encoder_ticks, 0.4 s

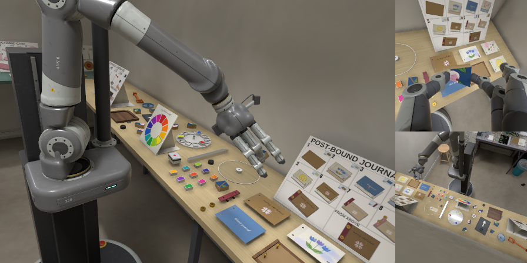R joints -62 -1 -13 119 -7 25 67, 437 437 286, 42 49 -77, 87 -46 19, 42, tips 0 -36 176, 30 95 177, 0 30 178, -30 95 177. Torso joints 657. Base. Camera 811 -151 625, -68 62 -40, 63 77 12
1339,2037,1901,3405,1967,2332,2816,42,0,-36,176,30,95,177,0,30,178,-30,95,177,657,0,0,2048

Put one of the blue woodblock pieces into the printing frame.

1340,2037,1901,3405,1965,2331,2818,28,0,-26,174,30,94,177,0,16,174,-30,94,177,657,-95,0,2048
